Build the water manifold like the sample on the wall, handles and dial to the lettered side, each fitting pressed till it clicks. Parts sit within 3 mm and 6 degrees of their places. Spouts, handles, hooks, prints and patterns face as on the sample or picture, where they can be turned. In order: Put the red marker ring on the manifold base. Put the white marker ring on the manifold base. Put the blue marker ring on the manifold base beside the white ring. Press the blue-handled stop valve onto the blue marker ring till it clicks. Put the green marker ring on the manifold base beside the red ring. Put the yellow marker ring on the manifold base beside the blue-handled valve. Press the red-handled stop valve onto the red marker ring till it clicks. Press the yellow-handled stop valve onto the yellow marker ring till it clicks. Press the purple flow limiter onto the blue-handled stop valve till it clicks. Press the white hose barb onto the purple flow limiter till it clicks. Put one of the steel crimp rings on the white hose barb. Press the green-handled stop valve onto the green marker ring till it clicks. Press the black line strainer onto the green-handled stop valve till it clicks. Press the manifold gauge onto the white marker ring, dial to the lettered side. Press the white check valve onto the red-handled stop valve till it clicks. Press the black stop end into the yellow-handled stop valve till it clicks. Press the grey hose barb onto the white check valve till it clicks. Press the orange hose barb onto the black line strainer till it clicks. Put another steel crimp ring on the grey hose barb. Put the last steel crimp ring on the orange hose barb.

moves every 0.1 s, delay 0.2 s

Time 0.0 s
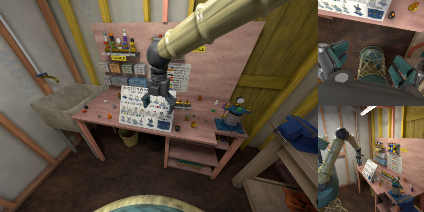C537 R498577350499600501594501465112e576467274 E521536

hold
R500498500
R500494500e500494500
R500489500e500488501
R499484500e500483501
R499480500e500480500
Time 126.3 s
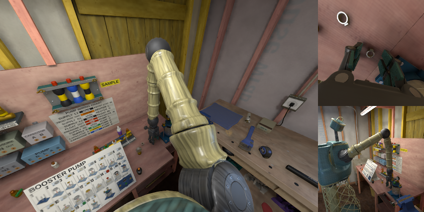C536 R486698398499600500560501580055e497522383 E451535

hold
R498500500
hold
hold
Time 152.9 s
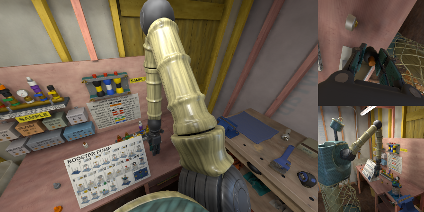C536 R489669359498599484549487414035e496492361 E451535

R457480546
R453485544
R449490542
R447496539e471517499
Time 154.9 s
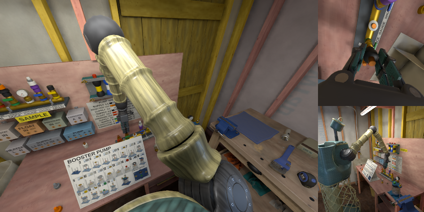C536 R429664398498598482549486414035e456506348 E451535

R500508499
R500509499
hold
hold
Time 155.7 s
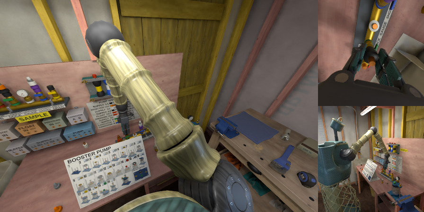C536 R429668398498598483549486414035e455509350 E451535

R500511499
R500514498
R500516498
R500517498499500500500
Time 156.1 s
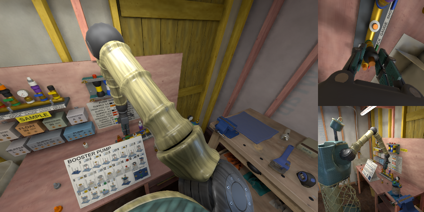C536 R428669399498599483549486414035e454510352 E451535

hold
hold
R500510499
R500504499
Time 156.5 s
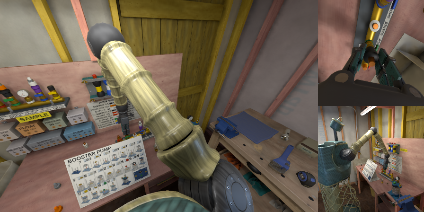C536 R428669399497599483549487414035e455510352 E451535

R500500499
R501497499
R501496499
hold
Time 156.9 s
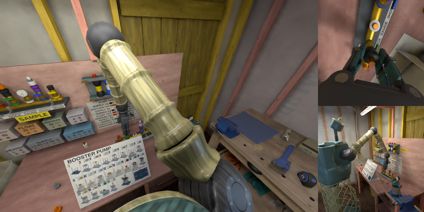C536 R429669398497598483549486414035e456509351 E451535

hold
R500496499499500499521
hold
hold
R500500500500500500500
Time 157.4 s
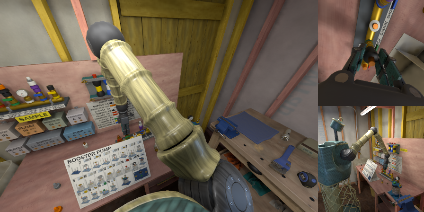C536 R429669397498598482549486414043e456509351 E451535

R500498501
R500491502
R503480501
R509469500
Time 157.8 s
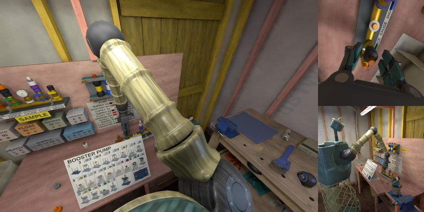C536 R429667398498598482549486414056e456509350 E451535

R522468496
R540475489501501500500
R552483483502502499500
R557489480502503499500
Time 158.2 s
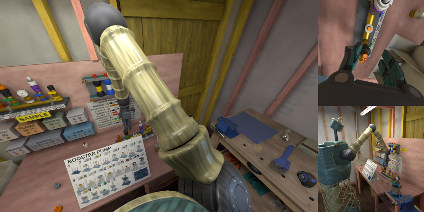C536 R434656398498598483549486414056e461500347 E451535

R556494479503503499500
R556499479504503498500e529482499
R556506479504504498500
R555514480504504498500
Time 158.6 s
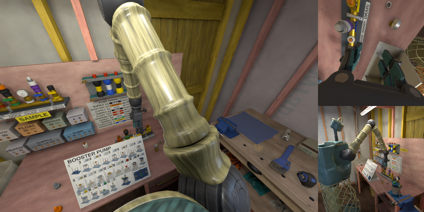C536 R461651389497599488545490411056e474488344 E451535

R550524482504504498500
R544535484504504498500
R533542487503503499500
R521543492503503499500
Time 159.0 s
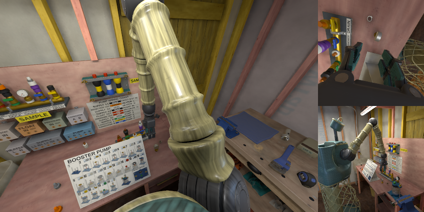C536 R484659381499600494539495408056e487485350 E451535

R511536496504503499500
R504524498503502499500
R501512498
hold
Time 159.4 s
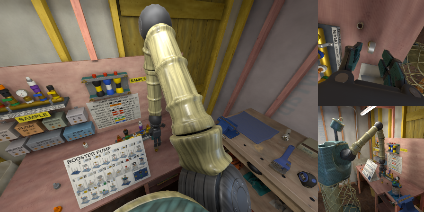C536 R492676378500600499535499406056e495498366 E451535

hold
R500500500
hold
hold
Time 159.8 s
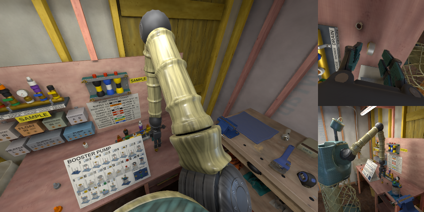C536 R492678378500600500535500406056e495501369 E451535

R500504500
R500509500500499500500
R500518500
R500525500500499500500
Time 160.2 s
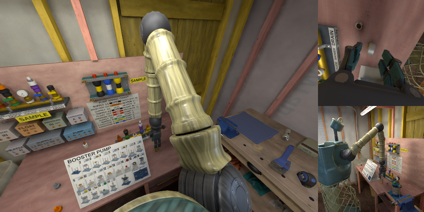C536 R492680378500600500535500406056e495502370 E451535

R500529500
R500528500
R500520499
R499511499
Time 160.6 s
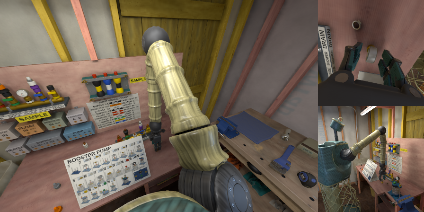C536 R492691378500600499536499407056e495512377 E451535

R500505499
hold
hold
R500499500500500500460
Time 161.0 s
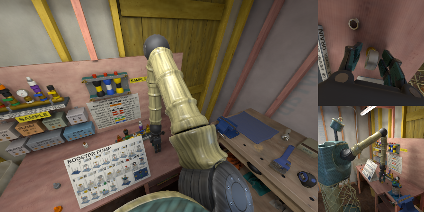C536 R492696378500600500536500407056e496518381 E451535

R500499500500500500460
R499499499501500500460
R500500499501500500460
R500500500500500500500
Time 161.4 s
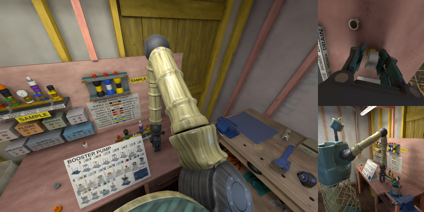C536 R492696378500600500536500407028e496518381 E451535

hold
hold
hold
R500499499
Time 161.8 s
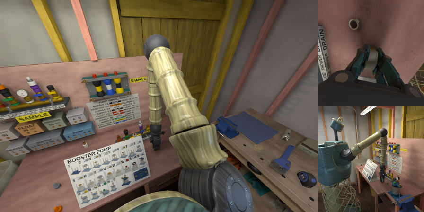C536 R492696378500600500536500407019e496518381 E451535

R500494499
R499488500
R497477501500498500500
R495467502500495500500
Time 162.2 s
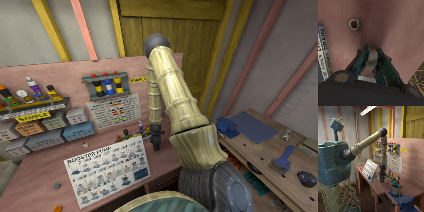C536 R492695378500600500536500407019e496517380 E451535

R489459505500485500500
R485456508500473499500
R481456510500463499500
R478458512499456500500
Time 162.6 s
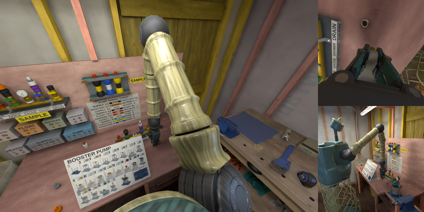C536 R489679380499600500552501414018e494504371 E451535

R476460514499453500500
R474463515500453500500
R471465516500453500500e516480485
R469467517499453500500e522485492
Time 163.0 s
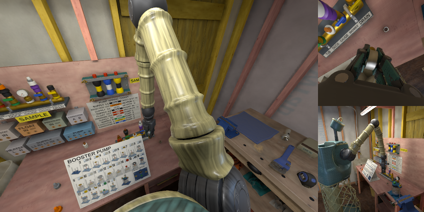C536 R479660385500600500594500466018e490489355 E451535

R467470519499453500500
R464476521500453501500
R461485522500453501500
R460495522499453501500
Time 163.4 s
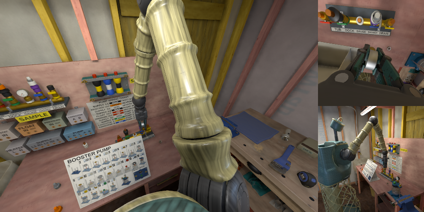C536 R465646393501600500593499538018e498482351 E451535

R464513520499453501500
R470529517500454501500
R479540512500454501500
R487545506500453501500
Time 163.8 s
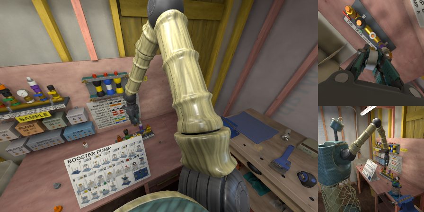C536 R448647403501600499544500590018e504489361 E451535

R493543502500454501500e507541533
R497537500500458501500e509536528
R500526499499469501500e507526519
R500516498500481501500e505516511
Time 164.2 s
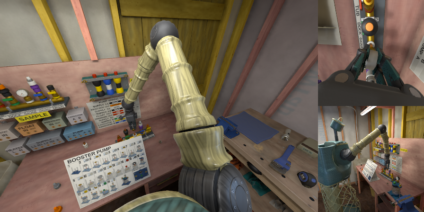C536 R443666406501600500475500597018e504507376 E451535

R500507498500491501500e502508505
R500501498500497500500e500502501
hold
hold
